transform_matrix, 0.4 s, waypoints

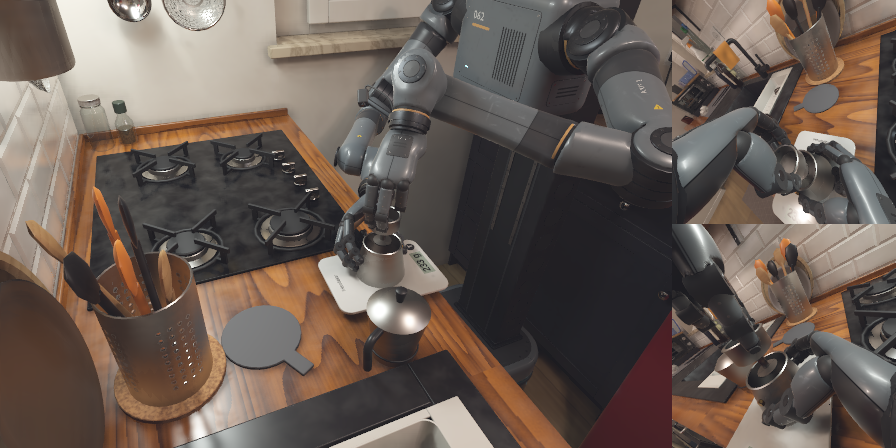R 520 255 44, -3 91 -41, 100 3 1, 73, tips 17 2 124, 27 89 125, 6 92 125, -13 42 57. L 523 261 135, 0 0 -100, -67 -74 0, 42, tips 17 -14 124, 26 -72 125, 6 -74 125, -13 -42 57. Camera 827 773 536, -32 -75 -58, -92 38 2
right matrix: -0.020 0.999 -0.028 0.520 0.405 0.034 0.914 0.255 0.914 0.007 -0.405 0.044; gripper: 0.073; thumb: 0.017 0.002 0.124; index: 0.027 0.089 0.125; middle: 0.006 0.092 0.125; ring: -0.013 0.042 0.057
left matrix: 0.740 -0.673 -0.004 0.523 -0.673 -0.740 -0.003 0.261 -0.002 0.005 -1.000 0.135; gripper: 0.042; thumb: 0.017 -0.014 0.124; index: 0.026 -0.072 0.125; middle: 0.006 -0.074 0.125; ring: -0.013 -0.042 0.057

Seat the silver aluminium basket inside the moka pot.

right matrix: -0.019 0.999 -0.028 0.520 0.405 0.033 0.914 0.256 0.914 0.006 -0.405 0.044; gripper: 0.058; thumb: 0.018 0.012 0.124; index: 0.027 0.085 0.125; middle: 0.006 0.087 0.124; ring: -0.013 0.041 0.057
left matrix: 0.740 -0.672 0.002 0.524 -0.672 -0.740 -0.009 0.262 0.008 0.006 -1.000 0.095; gripper: 0.027; thumb: 0.018 -0.025 0.123; index: 0.026 -0.068 0.124; middle: 0.006 -0.067 0.123
